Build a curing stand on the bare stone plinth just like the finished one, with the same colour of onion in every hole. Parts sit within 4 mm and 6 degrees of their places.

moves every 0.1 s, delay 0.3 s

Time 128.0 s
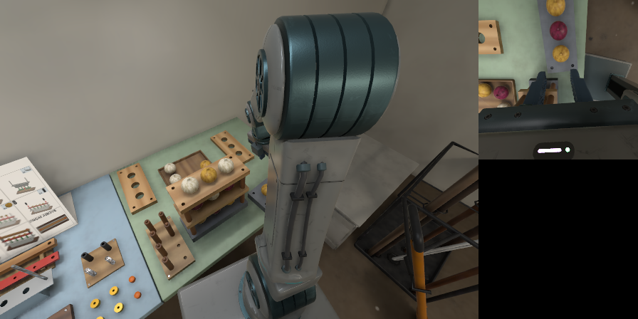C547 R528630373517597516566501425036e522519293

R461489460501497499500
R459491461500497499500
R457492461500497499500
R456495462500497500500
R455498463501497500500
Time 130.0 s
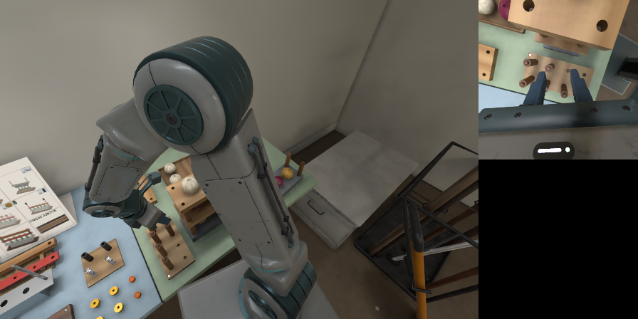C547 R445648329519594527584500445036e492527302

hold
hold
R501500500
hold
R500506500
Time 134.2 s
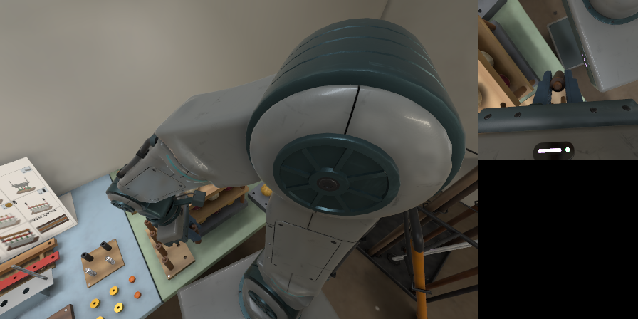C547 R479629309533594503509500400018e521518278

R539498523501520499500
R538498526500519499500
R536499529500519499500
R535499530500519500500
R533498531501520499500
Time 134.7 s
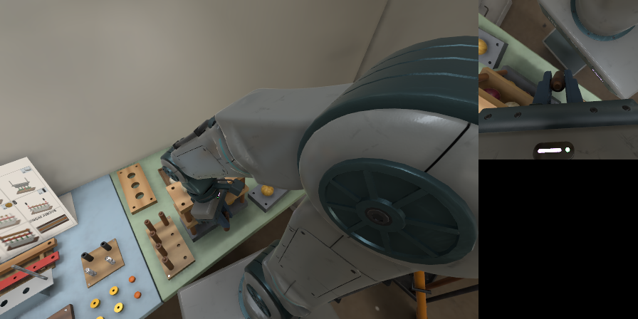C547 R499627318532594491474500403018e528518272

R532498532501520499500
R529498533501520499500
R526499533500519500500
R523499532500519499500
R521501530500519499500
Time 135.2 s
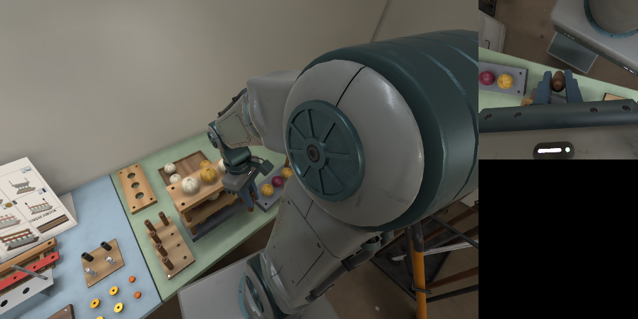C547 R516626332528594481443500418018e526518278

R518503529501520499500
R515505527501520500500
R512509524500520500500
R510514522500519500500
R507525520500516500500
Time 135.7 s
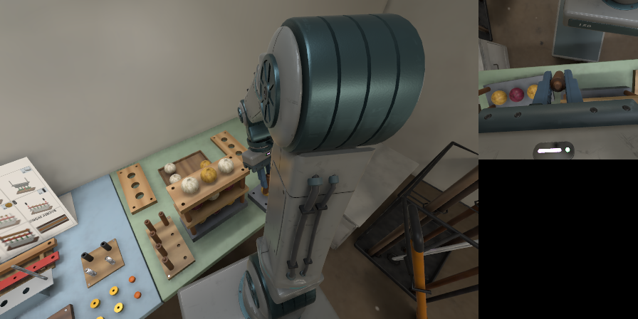C547 R528627347520594472418500442018e522519293

R505536519501513500500
R503547514501511500500
R502554510501510500500
R500556505500507500500
R500554503500504500500
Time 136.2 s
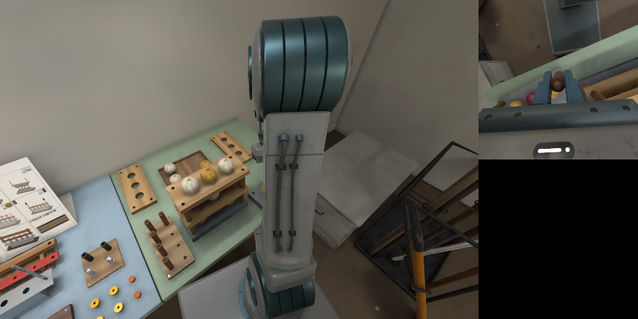C547 R532637358511594467405500469018e519524311

R499545501
R500533500e493517524
R500517500e494509512
R500506500
hold
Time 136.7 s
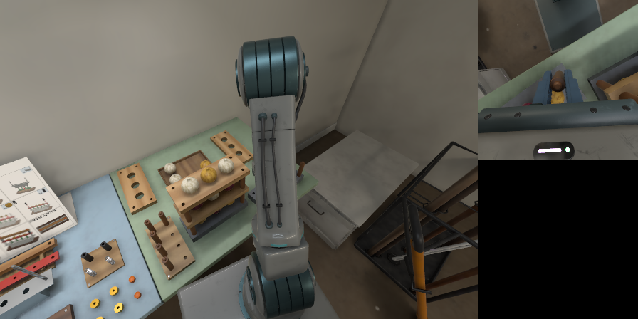C547 R533663361507594466402500480018e516535333

hold
hold
R500501500
R500503499
R500505499
R500506500
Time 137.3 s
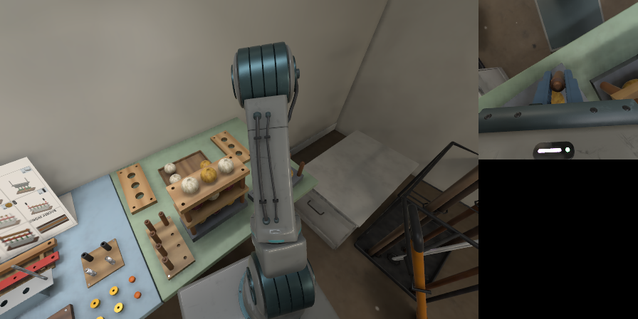C547 R533667361507594466402500480018e515537336

R500506500
R500506500
R500506500e494505504
R500506500e491505504
R500505500e493504504
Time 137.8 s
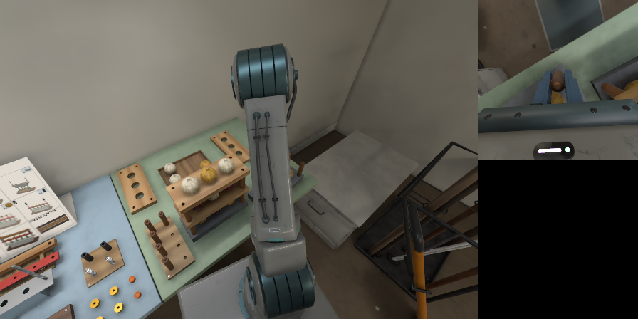C547 R533670361507594466402500480018e514539338

Re497502502
hold
hold
R500500500
hold
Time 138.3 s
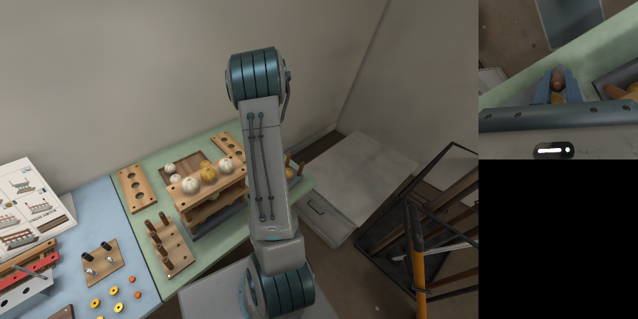C547 R533672361507594467402500480018e512540339

hold
hold
R500500500500500500518
hold
hold
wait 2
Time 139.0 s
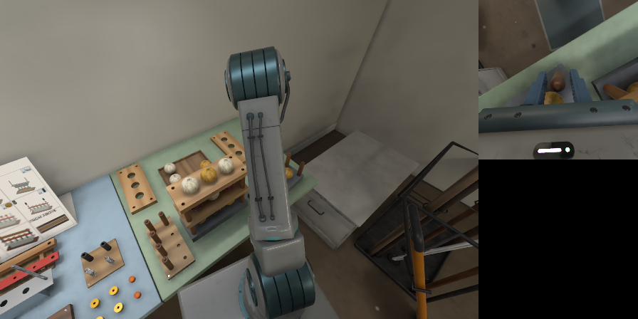C547 R533672361507594466402500480036e512540339

hold
R500486500
R501473500
R503465503500497500500
R505466507500493500500
R505463512500488500500
R503459513500485500500
R499459510500482500500
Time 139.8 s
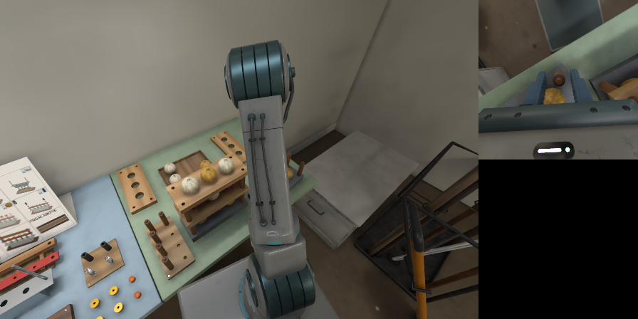C547 R533663362507594467402500478036e512536333

R495462508500481500500
R489464505500480500500
R485464503500480500500
R480465499499479500500
R476465497499480499500
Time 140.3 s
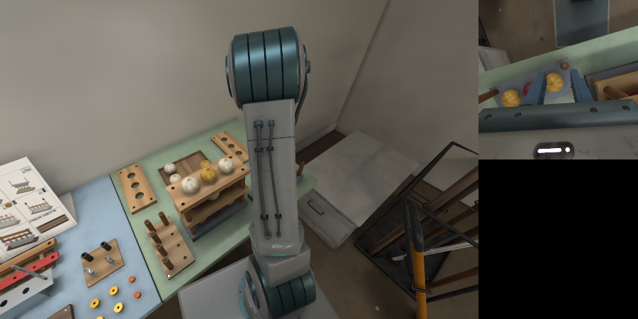C547 R534644367516594470411500454036e513528321

R470467495500480499500
R465468493500480500500
R461471489499480500500
R457474488499480500500
R453478486500480500500
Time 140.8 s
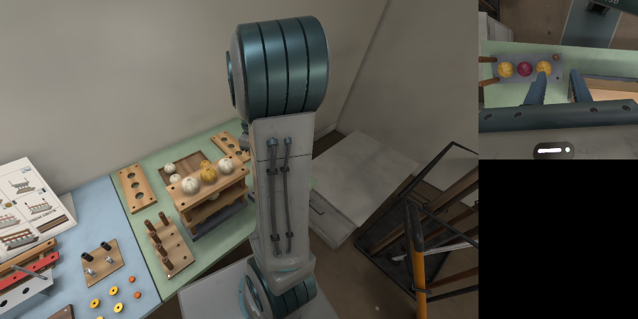C547 R523626367526594478433501426036e514522306

R451481484500480500500
R449485482500481500500
R447489482499481500500
R446494481499480501500
R446499481500480501500
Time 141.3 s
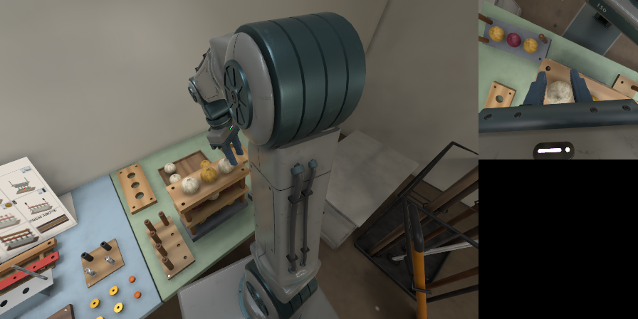C547 R501613360532594488463501407036e515520295

R447504481500480500500
R447509482500480500500
R449514483499480500500
R452518484500480501500
R456522486500480501500
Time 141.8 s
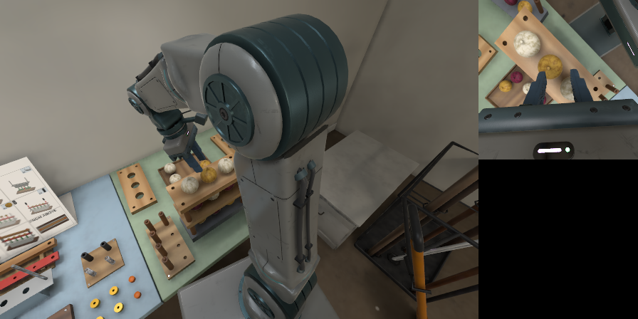C547 R474611351534594500497501400036e510520293

R459526488500480501500
R463530490500480500500
R467534492500480500500
R472537495500480500500
R477538497500480501500
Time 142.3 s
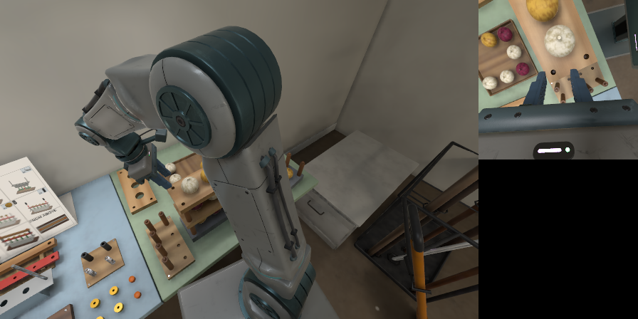C547 R450620343532594511531500405036e498523297

R482539500500480501500e480512513
R486540501500481501500
R491545505500483500500
R494547506500485500500
R498542507500487500500
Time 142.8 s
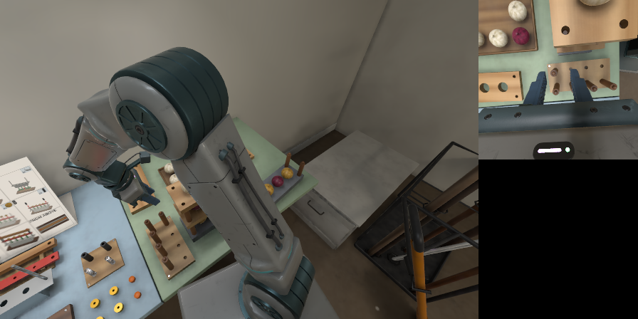C547 R437639341527594521562500421036e486529302

R501531506500490501500
R502517504500494501500
hold
hold
hold
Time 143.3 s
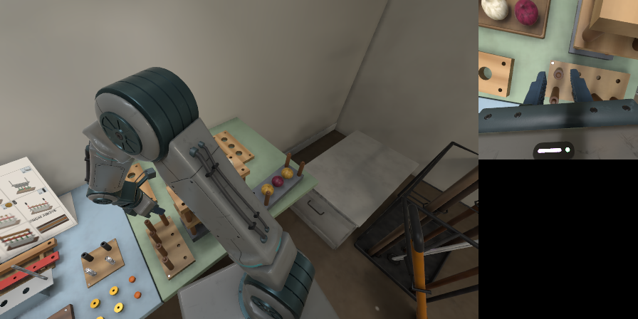C547 R434660343521594527579500439036e476537308

hold
R500500500
R500506500
R500515501
R500525501
R500530500
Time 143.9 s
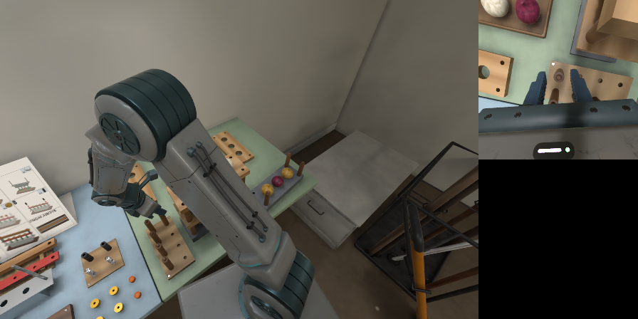C547 R435661344520594527581500441036e475537309

R500528500
R501521500
R500513500
hold
hold
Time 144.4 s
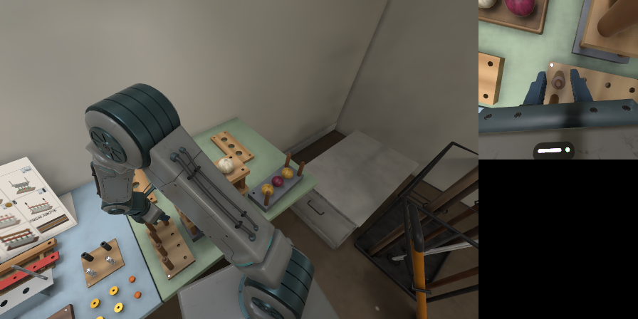C547 R435673344520594527580500441036e468543311

hold
R500500500499500500473
R500500500
hold
hold
hold
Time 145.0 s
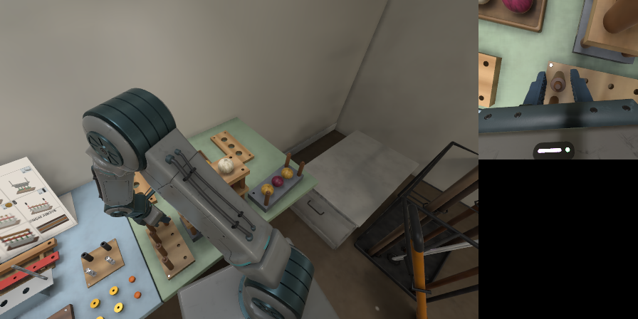C547 R435676344520594527581500441036e466545311

hold
R500490500
R500481500500501500500
R496477502500504500500
R491480505500508500500
R487481511500512500500
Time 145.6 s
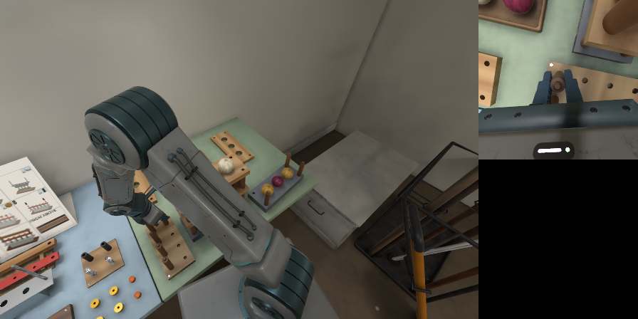C547 R435674344520594527581500441018e467545311

R488479515500516500500e503501508
R492480516500519500500e503502510
R496482516500520500500
R500484517500521500500
R503484519501521500500
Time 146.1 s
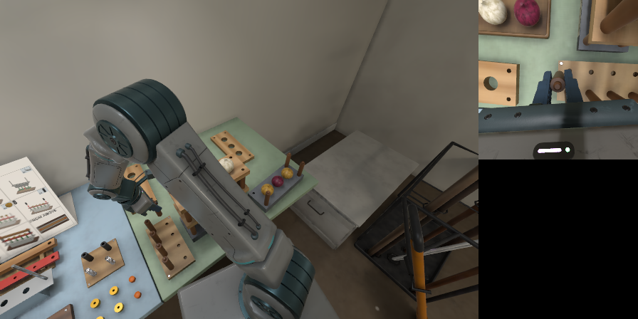C547 R430663349525594522568500426018e470542312

R508485522500520500500
R510485523500520500500
R514485524500520500500
R518486525500520500500
R522487526500520500500
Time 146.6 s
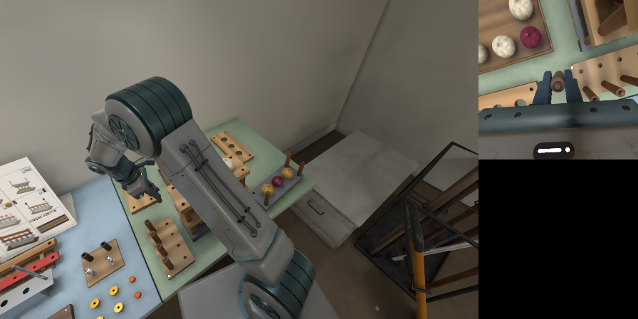C547 R431655358531594512538500407018e472543316

R525488527500520499500
R528488527500521499500
R531490527500521500500
R535491527500520500500
R538493527500520500500e518499515
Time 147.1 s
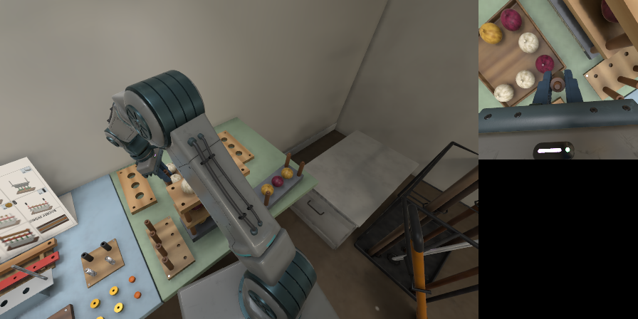C547 R441648371534594501504500400018e476543322

R539494525500520500500e519499515
R541495525501520500500
R543496522500520500500
R544498520500521499500
R544499519500521499500
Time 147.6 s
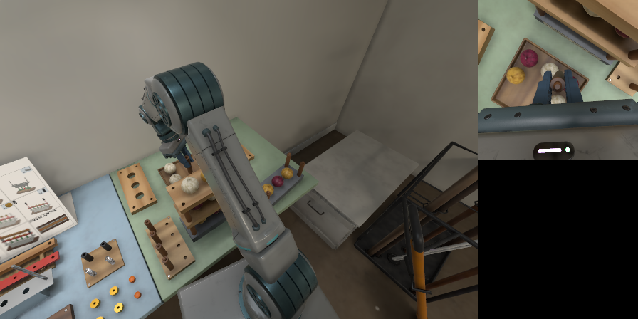C547 R459645384532594489468500405018e484543329

R544501517500520500500
R543502514500520500500
R543503511500520500500
R541504508500520500500
R540505505500520500500
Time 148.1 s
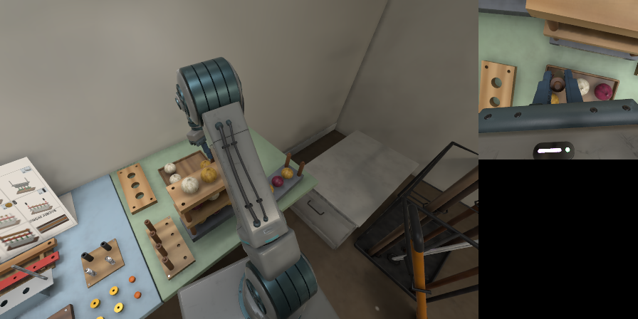C547 R481644394526594479437500422018e492543335

R538506502500520500500e519500508
R535507499500520500500
R533508496500520500500
R530509493500521500500
R526510490500521500500
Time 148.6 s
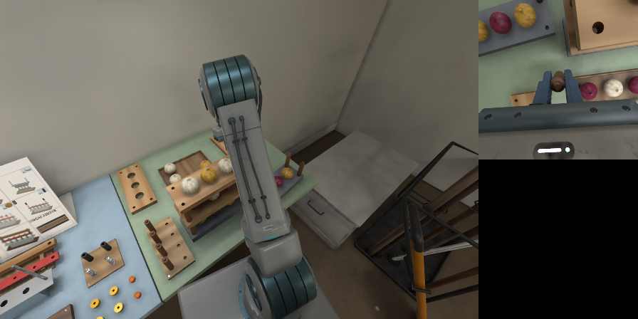C547 R501647397517594471414500449018e500544340

R523511487500520500500e502499500
R519511485500520500500e493500498
R515512483500520499500e488502498
R512513482500520499500e489502498
R510515479500519500500e490502498
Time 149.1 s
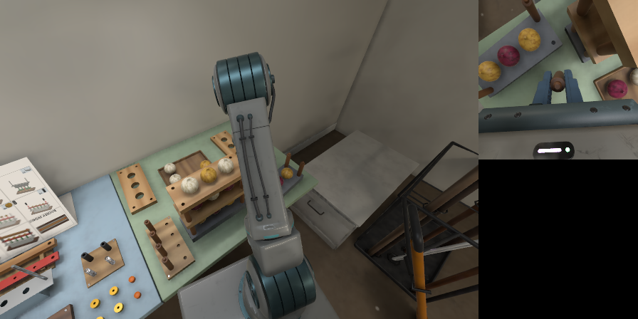C547 R515652392505594466402500483018e506543341

R507519474500518500500e487502498
R503524469500517500500e483505499
R500526473500514500500e482509502
R499524482500510500500e484512505
R499515492500505500500e490509504
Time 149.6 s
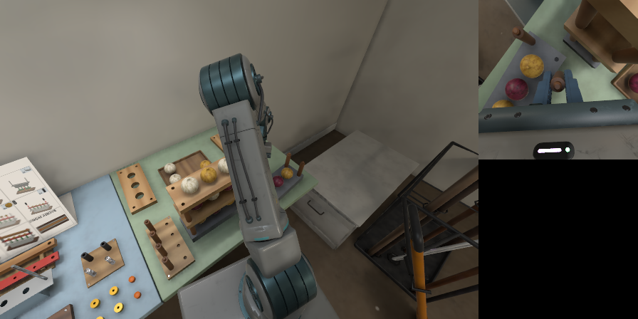C547 R520660381495594466401500516018e500544340

R499506497500502500500e496503502
Re499500500
hold
hold
R501500500
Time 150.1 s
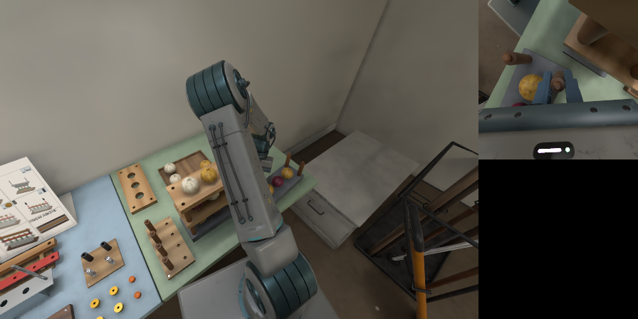C547 R520667374491594467404500528018e494548341

R501502500
R501504500
R500505500
R500505500
R500505500
R500505500
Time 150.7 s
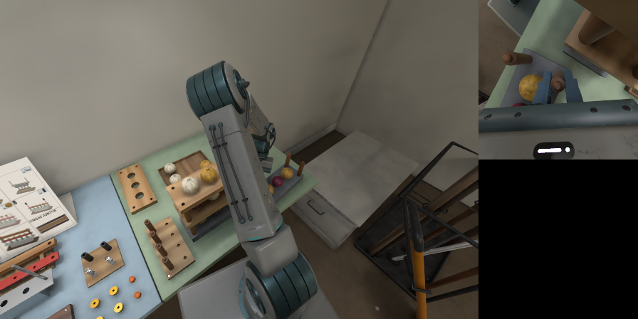C547 R520668374491594467404500528018e494548342

R500505500
R500505500
R500505500
R500504500
hold
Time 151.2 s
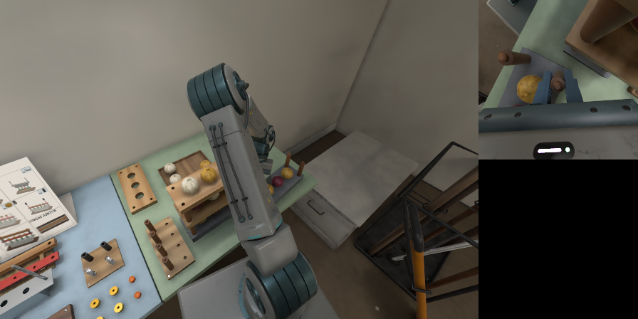C547 R520671374491594467404500528018e494550343

hold
R500500500
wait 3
R500500500500500500518
hold
hold
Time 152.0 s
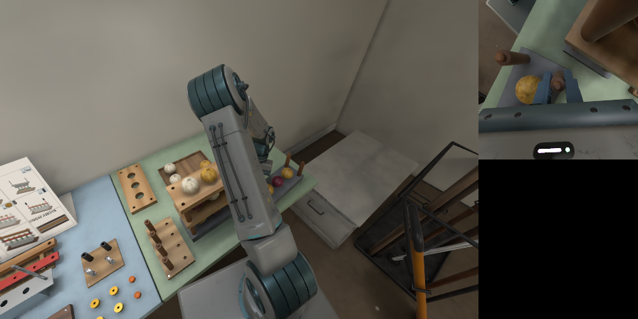C547 R520672374491594467404500528018e494550344

hold
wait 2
R501486500
R501475500e496488486
R501475505501497500500e491493489
R502486511501493500500e492501497
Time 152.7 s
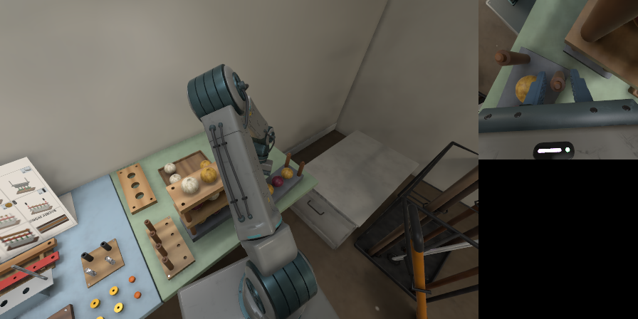C547 R520672374491594467404500528036e494550344

R503492518500488500500
R504493520501483500516
R502493521502481500500
R499494521502481500500
R499495519501481500500
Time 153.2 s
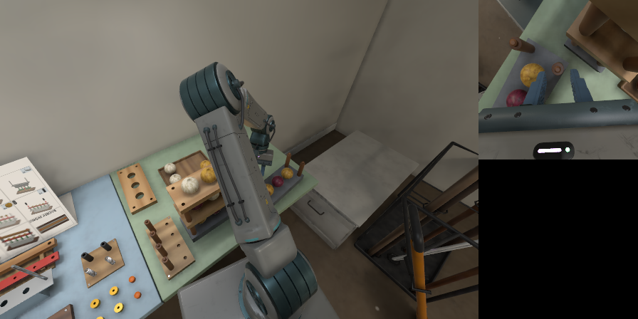C547 R521663379494594467401500517039e492548341

R498496517502480500500
R497496516502480500500
R495496516502480500500
R494496516502480500500
R493497516502480501500
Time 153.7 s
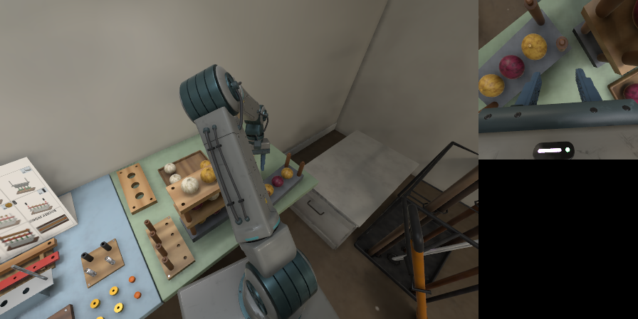C547 R521660389505595470401500483052e491550342

R492496516502480501500
R491497516501480501500
R488497514501480501500
R487497513502480501500
R485497513502481501500
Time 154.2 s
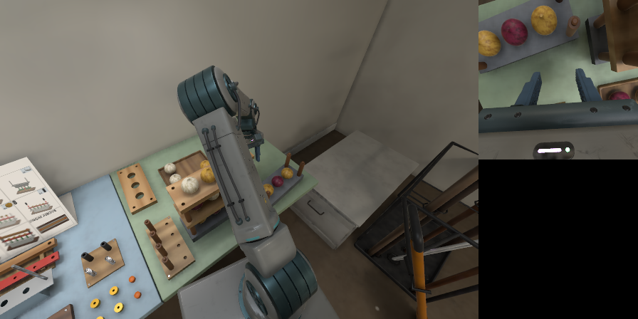C547 R518658397514596476413500450052e490550342

R484497513502480501500
R483498512501480501500
R482498510501480501500
R480499510501481502500
R478499509501480502500
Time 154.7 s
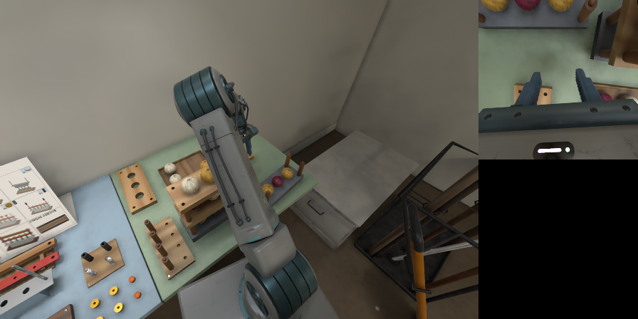C547 R511657404519597485436500423052e488550341

R477500508501480502500
R476500507501480501500
R475500506500480502500
R474500505500480502500
R473501504501481502500
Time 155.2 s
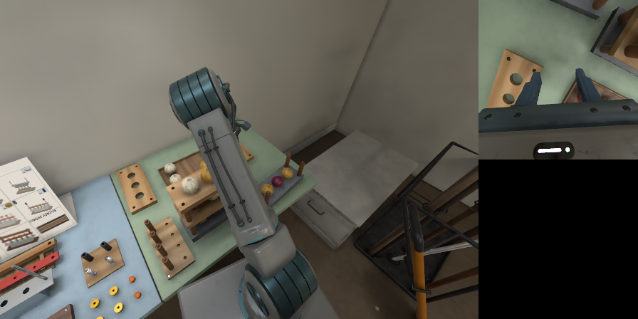C547 R500656409520598493466500406052e486550339

R471501503501481502500
R470502502500480502500
R470502502500480502500
R469503501500480502500
R468503499500480502500
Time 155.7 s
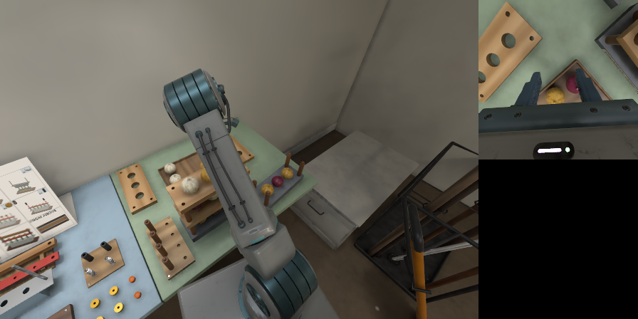C547 R486657411519598500499500400052e484550338

R467504498499480502500
R468504498499480501500
R467504498499480501500
R466505496499480502500
R466505496499480502500
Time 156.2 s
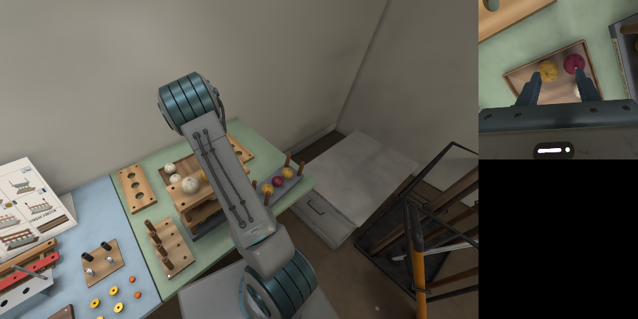C547 R470658411514599505534500406052e481551337

R467506495499480502500
R466506495499480502500
R466506494499481502500
R466507493499480501500
R469506494499481501500
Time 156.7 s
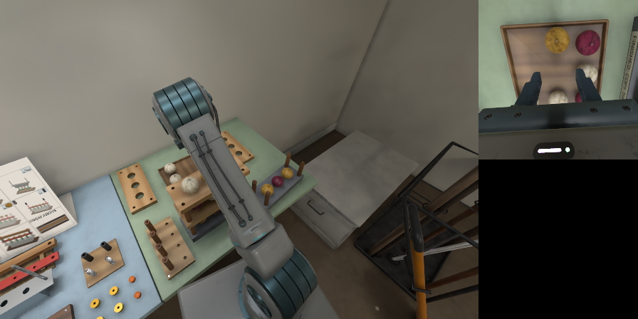C547 R454661409510599508564500423052e478553337

R480504496499488501500
hold
hold
hold
R500500500
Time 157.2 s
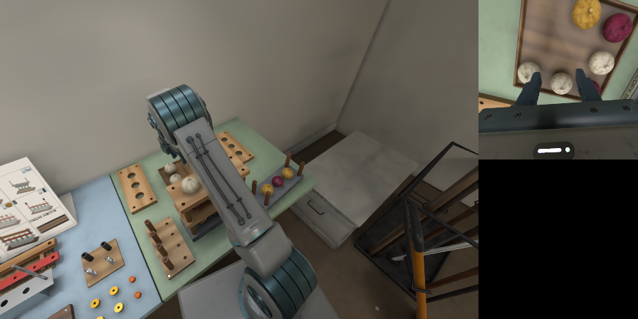C547 R440664406506599508583500444052e475557338

R493502498500496500500
R482505495500488501500
R472507493499482501500
R469508493499480501500
R469508492498480501500
R470508492498480501500
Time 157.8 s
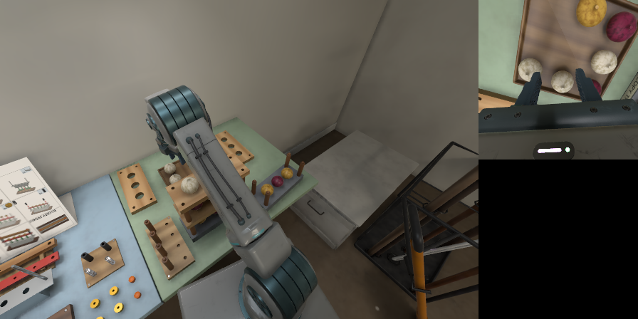C547 R437664406504600509586500450052e474558338

R472508492498480500500
R473509492498480500500
R474509493499480500500
R475508493499480501500
R476508493498481500500
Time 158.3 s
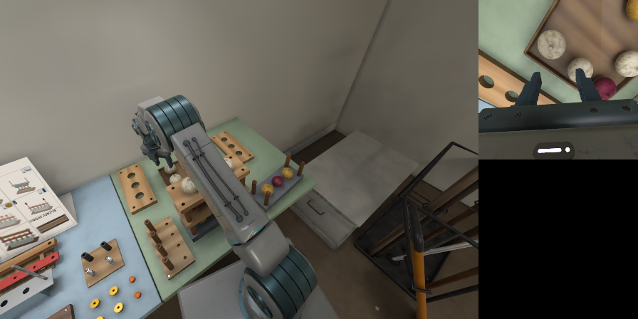C547 R422668402501600507598500482052e470564340

R478508494498481500500
R478509493498481500500
R479509493499481500500
R478511493499482500500
R476513493499481500500
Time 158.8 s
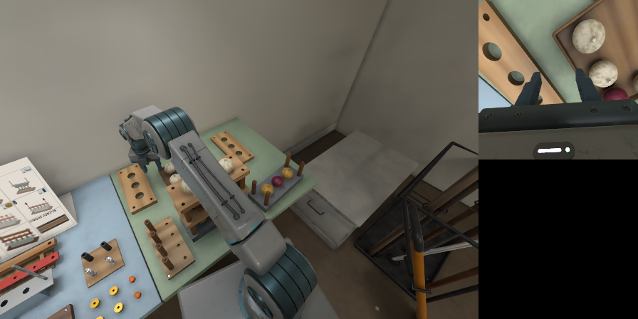C547 R409673398499600504599500516052e466573342

R478513493498482499500
R483511495499484499500
R490508497499489500500
R496505499
hold
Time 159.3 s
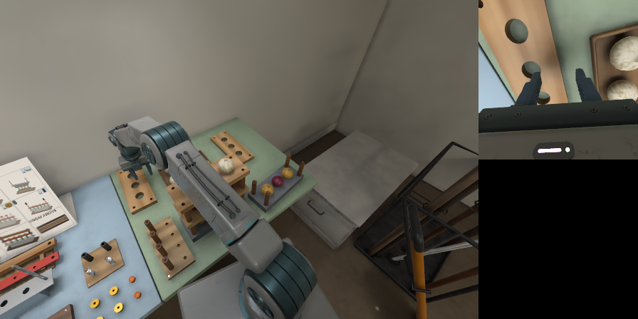C547 R398678395499600501588501547052e460583343

R500500500500500500500
hold
R500501500
R500507500
R500515500
R500521500
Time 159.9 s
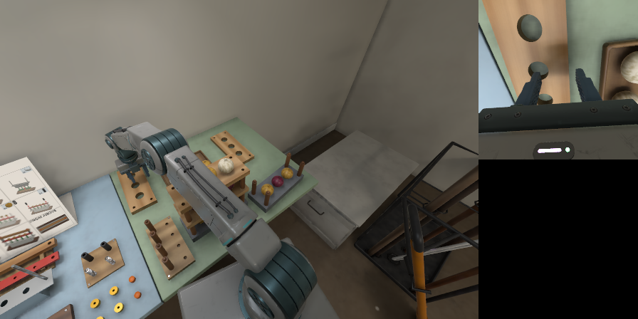C547 R395681394499600500583501556052e459588343

R500522500
R500517500
R500512500
R500506500
hold
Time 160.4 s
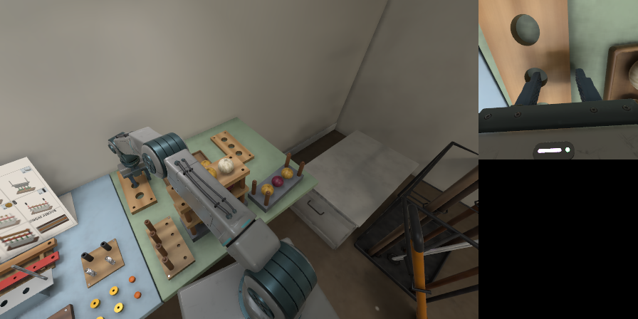C547 R395688394499600500583501556052e458592344

hold
R501499500500500500468
hold
hold
R500500500
